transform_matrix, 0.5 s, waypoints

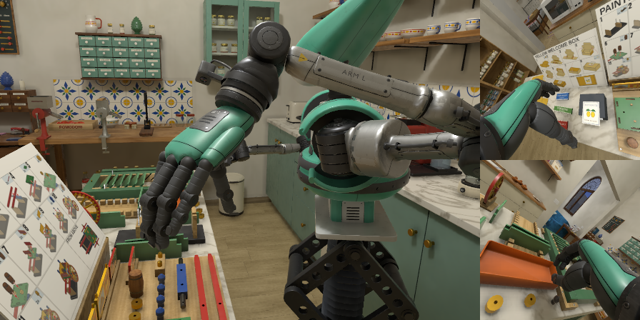R 521 -236 964, 48 -4 -87, 87 2 48, 14, tips 15 32 125, 24 61 125, 6 61 126, -10 40 66, -21 39 60. L 235 567 1192, 1 0 -100, -57 -82 -1, 96, tips 15 12 123, 21 -106 124, 4 -106 125, -13 -107 122, -28 -104 102. Base. Camera 105 936 1366, 19 -95 -25, -98 -20 2
right matrix: 0.004 0.875 0.484 0.521 0.999 0.016 -0.037 -0.236 -0.040 0.484 -0.874 0.964; gripper: 0.014; thumb: 0.015 0.032 0.125; index: 0.024 0.061 0.125; middle: 0.006 0.061 0.126; ring: -0.010 0.040 0.066; little: -0.021 0.039 0.060
left matrix: 0.823 -0.567 0.013 0.235 -0.567 -0.824 -0.001 0.567 0.011 -0.006 -1.000 1.192; gripper: 0.096; thumb: 0.015 0.012 0.123; index: 0.021 -0.106 0.124; middle: 0.004 -0.106 0.125; ring: -0.013 -0.107 0.122; little: -0.028 -0.104 0.102
base: 0.000 0.000 0.000

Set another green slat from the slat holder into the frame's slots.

right matrix: -0.372 0.928 0.015 0.682 0.928 0.372 0.012 -0.146 0.006 0.019 -1.000 0.952; index: 0.024 0.061 0.126
left matrix: 0.823 -0.567 0.012 0.235 -0.567 -0.824 -0.002 0.568 0.011 -0.005 -1.000 1.191
